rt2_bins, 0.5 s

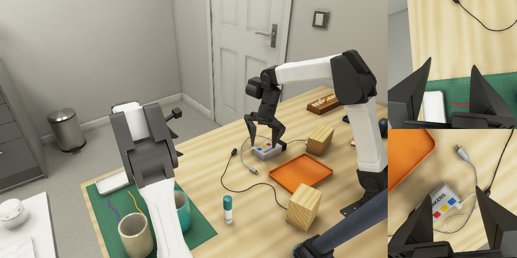R 385 -146 81, -4 24 -97, 36 91 21, 75. L 448 153 149, 20 -61 -76, -91 17 -38, 68. Camera -211 353 644, 78 -31 -54, -41 -91 -8

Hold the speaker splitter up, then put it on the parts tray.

0 140 104 127 117 143 59 0 124 64 106 157 136 71 24
